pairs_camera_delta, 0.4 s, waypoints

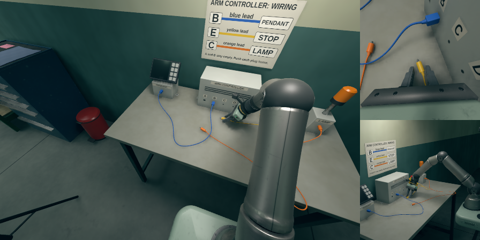R 279 -9 839, -45 36 82, 54 -62 57, 30. Base. Camera 630, 0 -68 -74

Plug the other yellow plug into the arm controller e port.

position x=-2 y=-3 z=+3 rotation rx=+0.0 ry=-4.9 rz=-5.5 | base forward=+0 left=+0 turn_left=+0.0
